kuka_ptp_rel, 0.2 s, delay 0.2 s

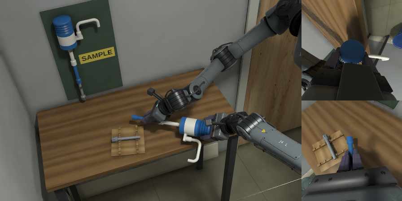R joints 42 19 -50 80 16 -87 -122, 683 -220 845, 55 -43 -71, -59 -81 3, 13. L joints 72 33 -95 110 -31 -22 -57, 476 -64 860, 33 -66 -68, 51 73 -46, 68. Torso joints 348. Base. Camera 902 807 1947, -17 -70 -69, -95 30 -7

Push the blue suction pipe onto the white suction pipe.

R: PTP_REL {A1 0.09, A2 0.13, A3 -0.85, A4 0.87, A5 0.16, A6 -1.09, A7 0.44}
R: GRIP(0.0)
L: PTP_REL {A1 -0.18, A2 -0.26, A3 0.09, A4 -0.32, A5 0.59, A6 -0.42, A7 -0.26}
L: GRIP(58.1)
